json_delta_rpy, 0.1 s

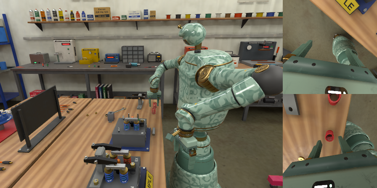R 292 -268 78, 1 1 -100, -99 -16 -1, 54. L 223 430 136, 0 0 -100, 30 -95 1, 110. Base. Camera 408 1039 661, -1 -94 -35, -100 2 -1

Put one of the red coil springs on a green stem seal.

{"right": {"position": {"x": 0.9, "y": -0.3, "z": -9.4}, "rotation": {"roll": -0.4, "pitch": 0.3, "yaw": 0.5}, "grip": 0.43}}
